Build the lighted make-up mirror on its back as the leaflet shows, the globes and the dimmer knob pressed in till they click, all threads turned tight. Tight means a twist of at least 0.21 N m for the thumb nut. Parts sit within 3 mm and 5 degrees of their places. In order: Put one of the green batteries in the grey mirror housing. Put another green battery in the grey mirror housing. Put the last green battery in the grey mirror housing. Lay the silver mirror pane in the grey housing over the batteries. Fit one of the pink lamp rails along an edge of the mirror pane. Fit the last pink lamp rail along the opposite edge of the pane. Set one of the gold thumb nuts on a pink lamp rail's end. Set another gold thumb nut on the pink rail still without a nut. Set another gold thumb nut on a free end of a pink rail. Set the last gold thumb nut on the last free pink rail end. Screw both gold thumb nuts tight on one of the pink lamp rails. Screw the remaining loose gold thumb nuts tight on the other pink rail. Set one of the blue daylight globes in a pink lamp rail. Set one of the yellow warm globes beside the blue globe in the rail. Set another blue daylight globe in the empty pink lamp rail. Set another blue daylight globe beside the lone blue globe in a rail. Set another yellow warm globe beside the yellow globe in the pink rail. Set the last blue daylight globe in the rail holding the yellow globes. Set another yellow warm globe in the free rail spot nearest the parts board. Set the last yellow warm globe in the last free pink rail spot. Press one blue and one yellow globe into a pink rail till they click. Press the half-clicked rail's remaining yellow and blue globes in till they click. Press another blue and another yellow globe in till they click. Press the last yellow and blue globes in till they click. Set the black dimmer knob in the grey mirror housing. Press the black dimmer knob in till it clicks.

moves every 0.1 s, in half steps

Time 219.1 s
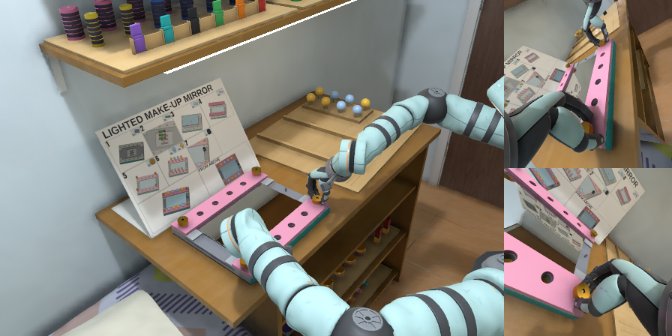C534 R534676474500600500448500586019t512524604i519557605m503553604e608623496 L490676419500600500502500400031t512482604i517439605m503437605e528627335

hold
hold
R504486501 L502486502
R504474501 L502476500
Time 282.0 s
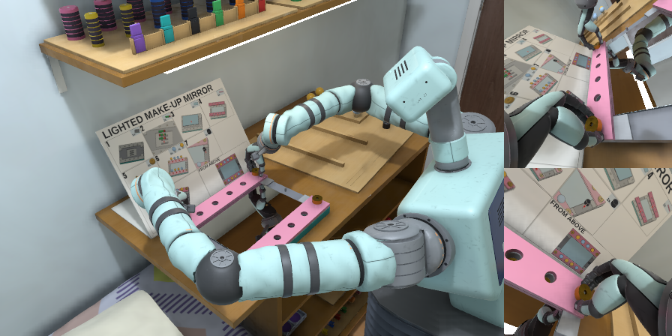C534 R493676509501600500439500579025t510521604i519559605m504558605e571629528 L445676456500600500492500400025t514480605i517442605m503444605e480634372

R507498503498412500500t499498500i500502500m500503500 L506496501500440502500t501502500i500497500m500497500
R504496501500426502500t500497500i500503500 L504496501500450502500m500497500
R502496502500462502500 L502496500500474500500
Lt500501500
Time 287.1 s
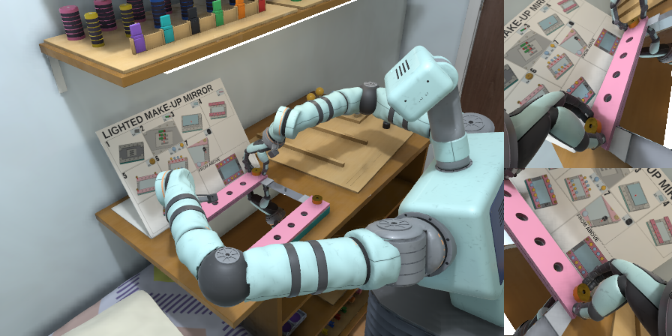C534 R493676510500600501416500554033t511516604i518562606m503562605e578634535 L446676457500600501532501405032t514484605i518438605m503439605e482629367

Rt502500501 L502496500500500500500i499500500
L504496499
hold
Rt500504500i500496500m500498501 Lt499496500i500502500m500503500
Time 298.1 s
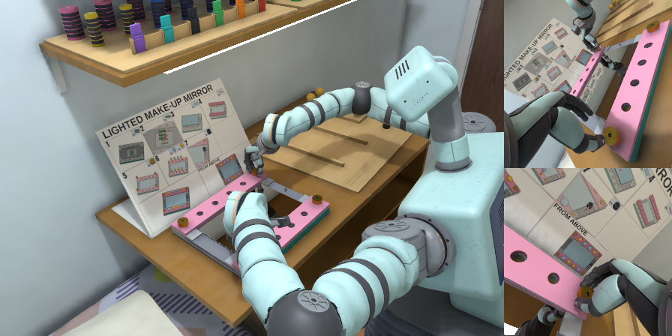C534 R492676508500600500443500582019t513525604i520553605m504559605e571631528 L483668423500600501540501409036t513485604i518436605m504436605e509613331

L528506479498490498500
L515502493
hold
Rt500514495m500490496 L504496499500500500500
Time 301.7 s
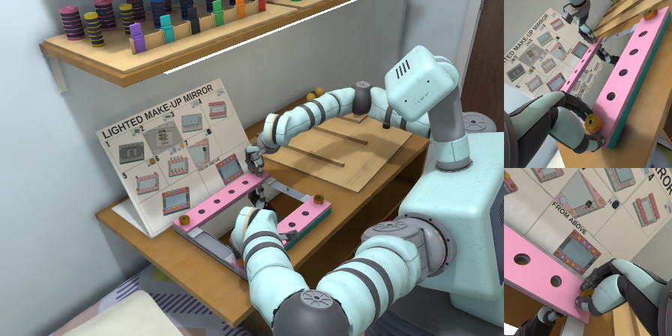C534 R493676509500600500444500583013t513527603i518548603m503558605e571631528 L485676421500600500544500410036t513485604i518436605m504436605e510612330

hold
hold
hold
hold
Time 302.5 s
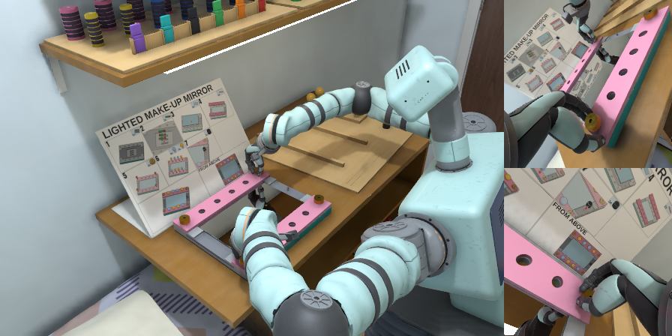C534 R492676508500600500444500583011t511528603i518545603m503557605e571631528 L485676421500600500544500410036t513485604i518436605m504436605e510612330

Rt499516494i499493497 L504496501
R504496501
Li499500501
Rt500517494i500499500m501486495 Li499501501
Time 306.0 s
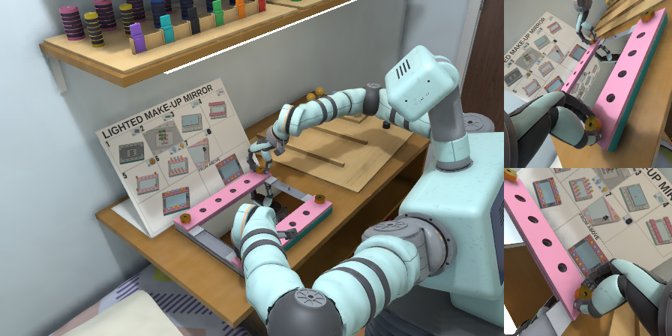C534 R496676511501600501413500549021t513522604i518555605m503556604e581637538 L485676423500600500540500409021t513477604i518443606m504443605e508613331

R502496502498512500500 L502498500500516500500i499512497
R505496503498530500500 L502496502500536500500
R505496503500540500500 L504496501500546500500
R507496503502542500500 L505496503500550500500t500484495i499513496
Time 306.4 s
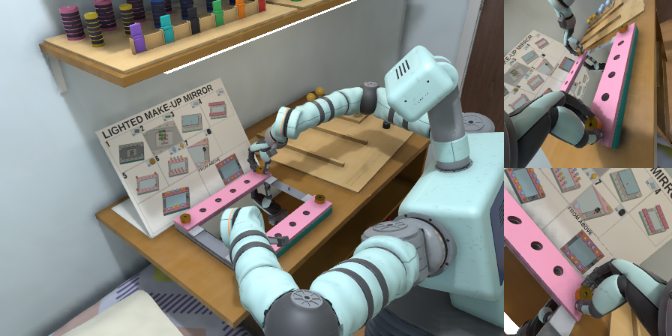C534 R496676510500600500426501567020t509523604i518555605m503556605e578634535 L485676423500600500514500401020t516476604i518443606m503444605e508613331

R507496505502542500500 L505496503500550500500t498482494i499514496m501506498
R507496505500542500500t507520493m500492497 L504496501500550502500t497480493i500515495m501507498
R507496505500530500500 L504496501500536502500i500515495
R507496503 Lt495480493
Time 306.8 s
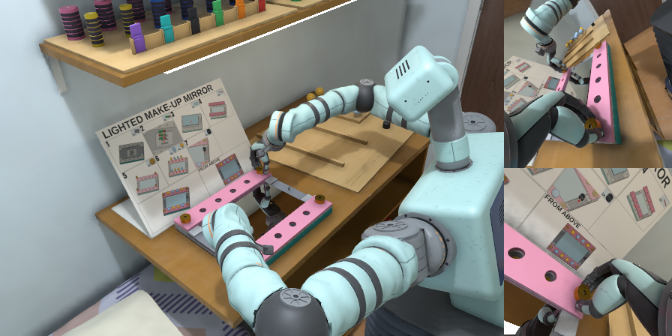C534 R496676511500600500445501583020t509523604i518556605m503555604e574630531 L486676423500600500485500401018t517476604i518446605m503445605e505615333

Rt508520493i499486495m501495498 Li499512496
hold
Rt507518495i499487496m501496499 Lt495481494i499510497
R504496501500498500500t503508498i499494498m500498499 L500496502500498500500t497491498i500505499m500503499
R502496500500494500500t499500500i499500500m499500500 L500496502500494500500t500501500i500499500m500499500
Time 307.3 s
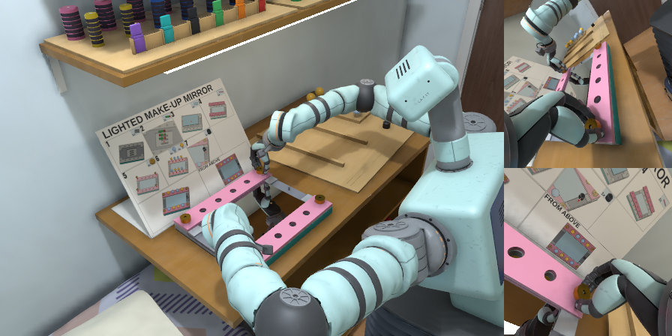C534 R496676511501600500443500582021t510523604i518557605m503555604e574630532 L486676423501600500485500401019t517477605i518446605m503445605e505615333

R502496500500484500500t499499500i500501500m499501500 L500498500500478502500
R504496501500470500500t500499500i500502500m500502500 L502498500500456502500t500501500i500498500m500498500
R504496501500460500500t500498500i500502500m500503500 L502496500500444500500t499502500i500498500m500498500
R502498500500454500500t500496500i500503500m500504500e524518523 L502496502500438500500t500503500i500497500m500496500
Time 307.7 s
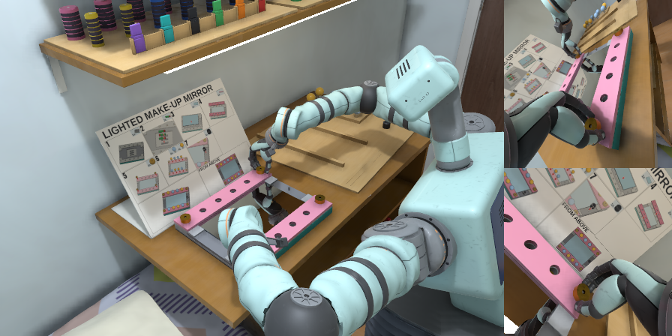C534 R496676511501600500425501566025t510521604i518559605m503557604e577633535 L486676423500600500520500402024t517479605i518443605m503442605e507613332

R502498500500468502500t500497500i500503500 L502496502500454500500t498504500i500495500m500495500
R502496500500488502500t501497500i500502500 Lt497503500m500497500
Rt502498500m500502500 Lt497502500
Rt502499500 Lt497501500
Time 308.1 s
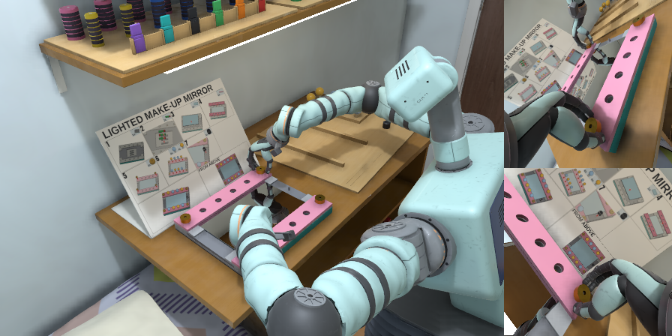C534 R496676511500600501418500558031t511517604i518562605m503560605e580634537 L486676423500600500533500406031t514482605i518438605m503438605e508613331

Rt502499500
L502496500500500502500
Rt501504500i500496500m501497500 Lt499495500i500504500m500504500
Ri500495500m501496500 Lt500494500i500505500m500505500
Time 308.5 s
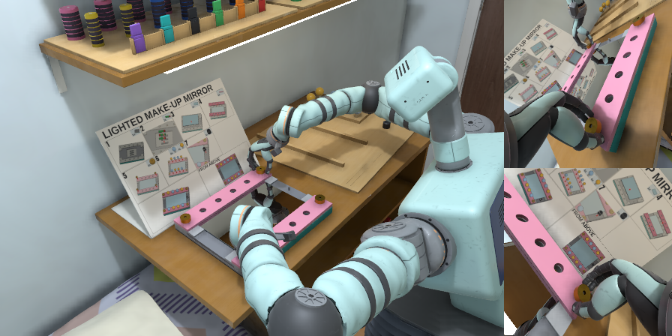C534 R496676511500600501419500558029t512518604i518560605m503560605e580634537 L486676423500600500533500406028t513481605i518440605m503440605e508613331

Lt500494500i500505500m500505500
Rt500503500i500495500m500496500 Lt500497500i500505500m500505500
Rt500501501i500501500m500496501 Lt500496499i499502500m500501500
Rt500498501i500501500 Lt501488496i499506498m500503498
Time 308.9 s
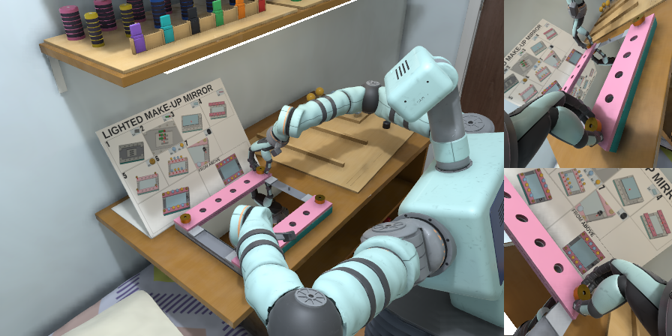C534 R496676511500600501419500558024t512520605i518558606m504556605e580634537 L486676423500600500533500406023t513479605i518443606m503443606e508613331

Rt501505499i500495499m500500499 Lt502480493i499511496m501505497
Rt501513496i499490497m500498498 Lt502477492i500513495m501506497
Ri499490498 L502496502500506500500m501507498
Rt501513496i499490497m500497499 L502496502500524500500m500507498
R502496500 L502496500500540500500
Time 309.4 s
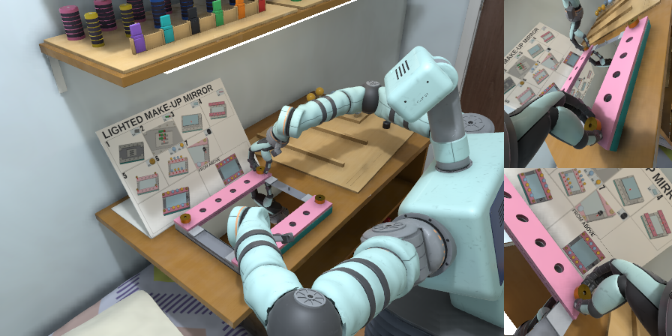C534 R496676511500600501419500558021t512522604i518557605m503556604e580634537 L486676423500600500529500404020t513477604i519445605m504444605e508613331

R502496498t502514496i500488497m500495499 L502496500500546500500
R502496498 L502496502500546500500
Rt502515496 L502496502500546500500t497479493
Rt502518495i499487496m501495498 L500496500500542500500
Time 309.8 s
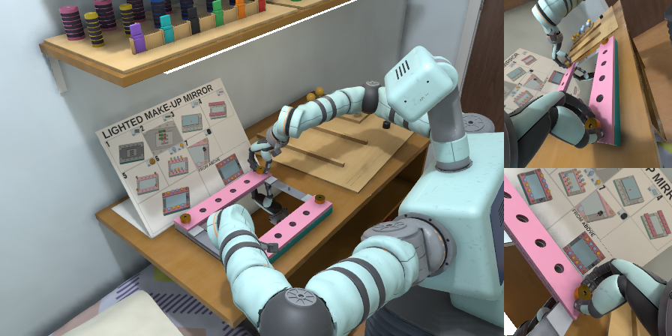C534 R496676511500600501419500558021t512522604i519556605m503555605e579634537 L486676423500600500491500400018t517476604i519446604m503445605e505615333

Rt503520494i499486496m501494498 L498496500500524502500
Lt494480493i499510497
hold
Ri498486495
Lt494487496i499507498m501504499
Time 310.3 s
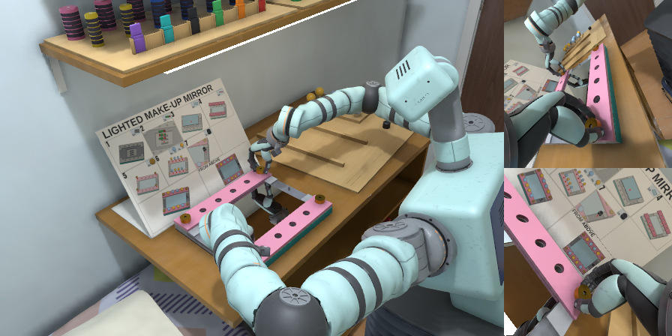C534 R496676511500600501419500558020t512523604i519556605m504555605e579634537 L486676423500600501481501402018t519476604i519446604m503445605e504616334

L500496500498496500500t498497500i500502500m500501500
L500496500498486500500t500501500i500499500m500499500
L500498500500464500500t500501500i500499500m500499500
L502498500500444500500t500501500i500498500m500498500
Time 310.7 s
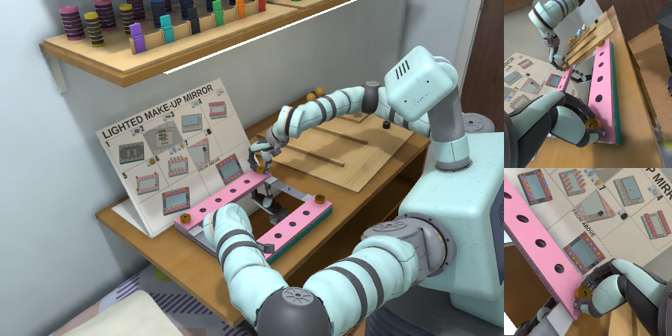C534 R496676511500600501419500558020t512523604i517556605m504555605e579634537 L485676423500600500489500401021t519478605i519444605m503444605e506615333

L504496499498436502500t499502500i500498500m500497500
L504496499500442502500t500504500i500497500m500496500
L502496500502466500500m500496499
Lt499503500m500498500
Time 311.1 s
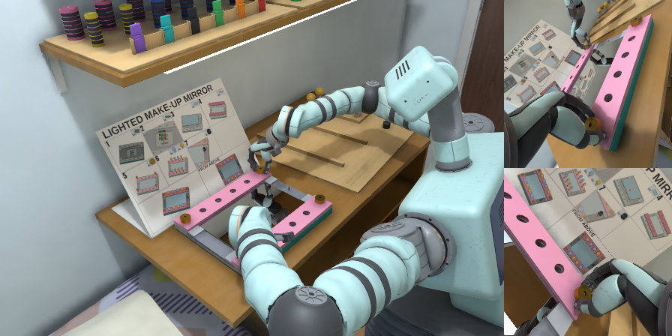C534 R496676511500600501419500558020t512523604i517556605m504555605e579634537 L485676423500600500533500406028t519481605i519441605m503440605e509613331

Lt497502500m500499500
Lt495501500i499499501
Lt495495500i499502501m501503501
Li499504500m501504500
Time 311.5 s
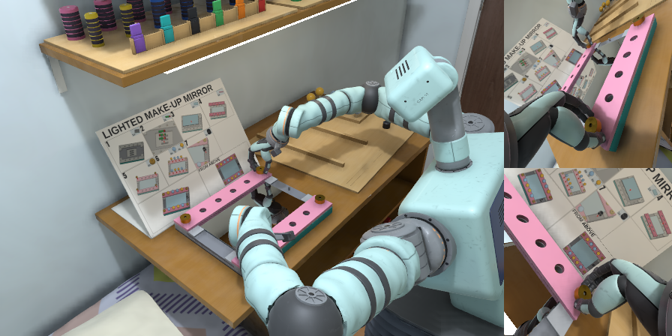C534 R496676511500600501419500558020t512523604i517556605m504555605e579634537 L485676423500600500533500406030t515482605i518440606m503439605e509613331

Lt498494500i500506500m501505500
Lt499495500i500506500m500505500
Lt500492498i500506499m500502500
Lt502479492i499514495m500506497
Lt503468485i499521491m500510495
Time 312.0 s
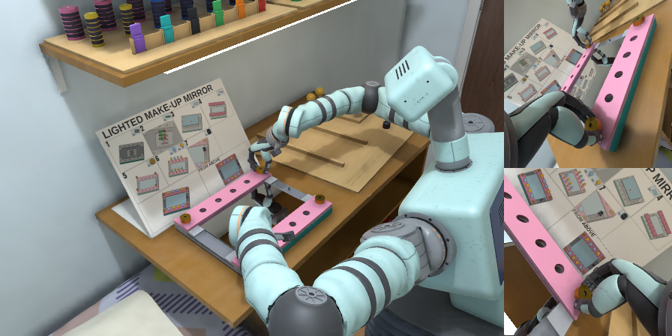C534 R496676511500600501419500558020t512523604i517556605m504555605e579634537 L485676423500600500533500406020t513477604i518444606m504444605e509613331

Lt504467484i499521490m500510495
L502496500500508500500t504467485i498522491m500511496
L502496502500534502500m501511496
L502494502500548502500
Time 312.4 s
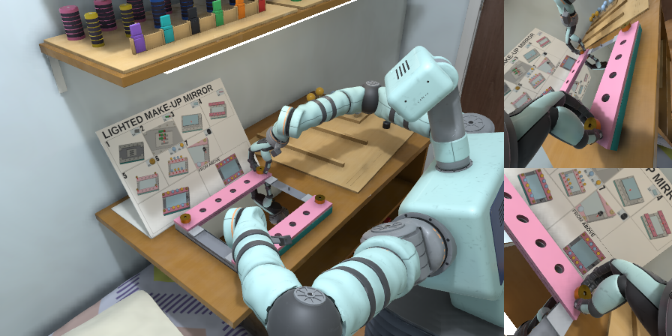C534 R496676511500600501419500558020t512523604i517556605m504555605e579634537 L486676423500600500517500402019t515476604i515445605m502445605e508613331

L500494500500532500500
hold
Lt500467484
hold
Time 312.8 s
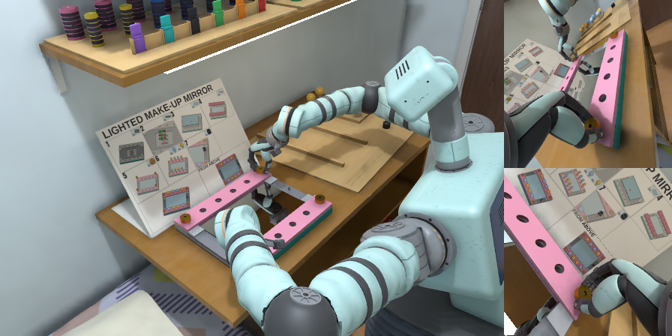C534 R496676511500600501419500558020t512523604i517556605m504555605e579634537 L486676423500600500508500400019t516476604i514445605m503445605e507614332

L500496500500506500500
L502496500500520500500
L502496500500528502500t498467485i503523491
L500496500500520502500
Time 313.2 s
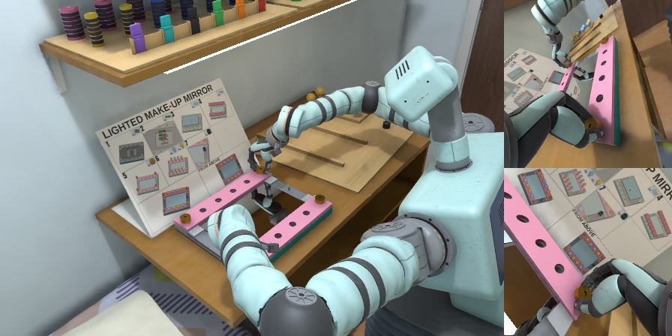C534 R496676511500600501419500558020t512523604i517556605m504555605e579634537 L486676423500600500494500400018t517476604i513445605m503445605e506614333

hold
Lt495468484i504523490
L502496500500500500500
L500496500500506500500
L500496500500524500500t494468485i504524490
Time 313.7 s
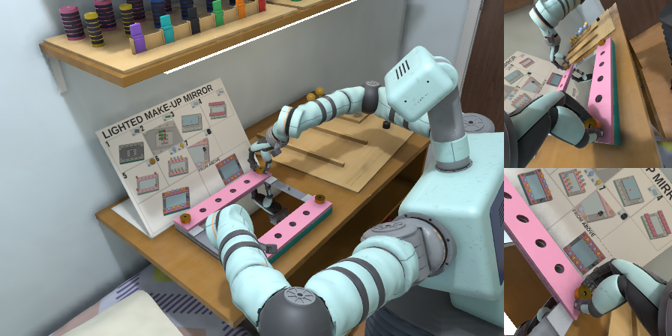C534 R496676511500600501419500558020t512523604i517556605m504555605e579634537 L486676423500600500491500400018t518476604i513445605m503445604e505615333

L502494500500532500500
L500496500500522500500
Lt493469485i499517493
Lt491472487i498513495m501509496
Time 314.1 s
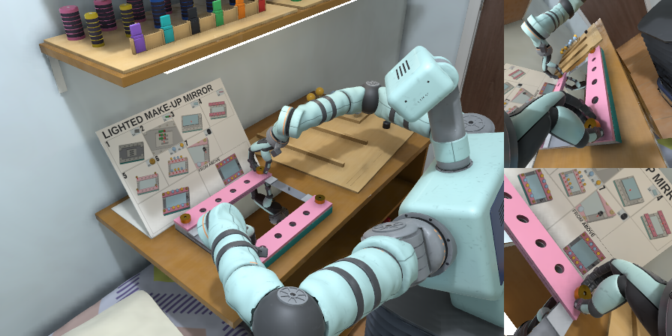C534 R496676511500600501419500558020t512523604i517556605m504555605e579634537 L486676423500600500476500403016t517475604i520448605m503445605e504616334

Lt491474489i498511496m501508497
Rt505520493i500485495 L498496500500506500500t490476490i498511496
L498496500500524500500i498511496
L498496500500534502500t490477490
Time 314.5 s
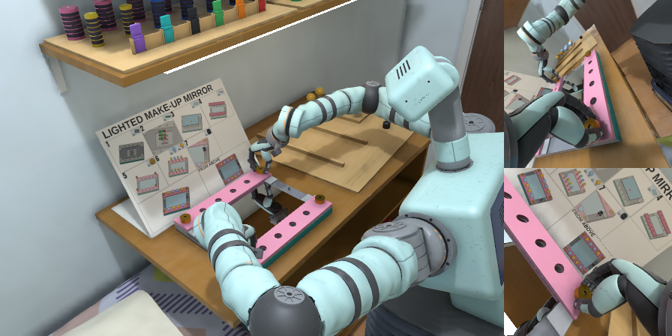C534 R496676511500600501419500558020t513523604i519556605m504555605e579634537 L486676423500600500465500406017t517476604i519447605m503444605e502617335

L496496501500522502500t490475489i498512495
L498496502500508500500t490473488i498514495m501510496
L498496502t491470486i498517494m501511496
Lt491469485i499518493m501511495
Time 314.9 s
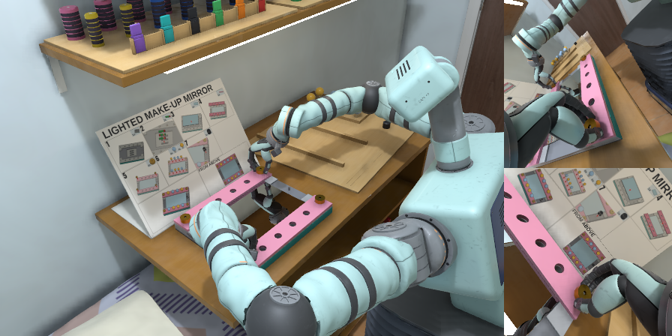C534 R496676511500600501419500558020t513523604i519556605m504555605e579635537 L486676422500600500460500409017t517475604i518447605m503444605e501617336

Rt502513496i499490497m500496498 Lt495479492i499512496m501508497
Rt500503500i500498500m500499500 Lt498495499i500503499m500502499
Rt500499500i500501500m500501500 Lt500501500i499499500m500499500
Rt500499500i500502500m500502500 Lt499502500i499498500m500498500
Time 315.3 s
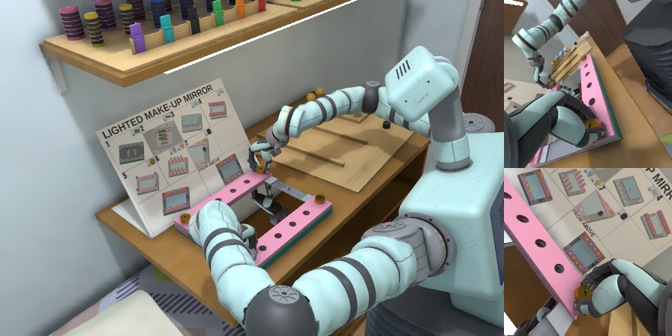C534 R496676511500600501419500558023t512521604i519557606m503556605e579634537 L486676423500600500459500409020t519477604i519446605m503444605e501617336

Rt501499500i500502500m500502500 Lt498502500i499498500m500497500
Rt501498500i500502500m500503500 Lt498502500i499498500m500497500
Rt501493500i500506500m500507500 Lt497507500i500493500m500493500
Ri499506500 Lt495508500i500491500
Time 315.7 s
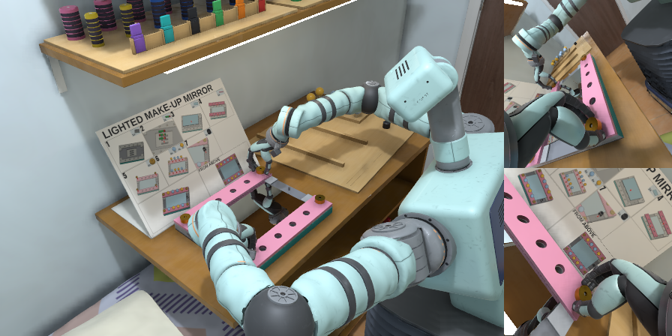C534 R496676511500600501419500558031t513517604i519561606m503561605e579634537 L485676423500600500459500409029t517482604i518441605m503439605e501617336

Rt500495500 Lt495507500
Rt500498500 Lt497503500i499497500
R504490499 L502490500t499500500
R502470500498500500500 L502470500
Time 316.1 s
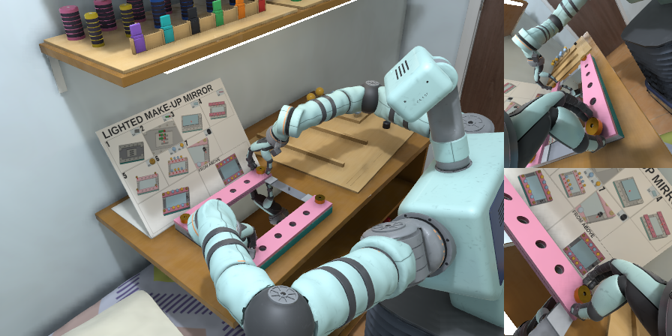C534 R496675511500600501419500558038t513514604i518564606m503564605e579634537 L485675423500600500459500409038t513486604i518435605m503436605e501617336

R511454493498496500500 L495454507500496502500
R537458471500488500500 L470458529500482502500
R562470447500480500500 L445470554500466500500
R579484431498472500500 L426484570500456500500e447526555
